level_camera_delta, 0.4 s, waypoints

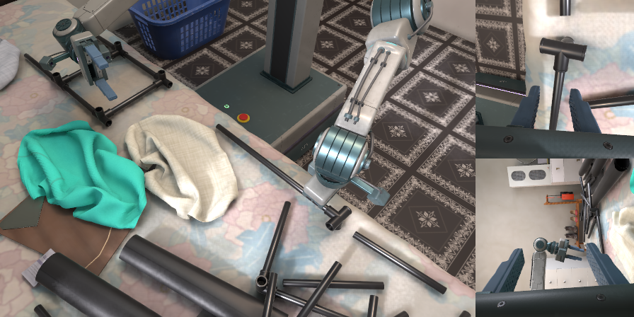R -288 528 651, 59 0 -81, -3 100 -2, 76. L 189 648 433, 12 96 27, -69 27 -67, 36. Camera 744, 0 78 63, 100 0 0

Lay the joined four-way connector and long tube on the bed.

R500500500500500499500 L500483499501499500500
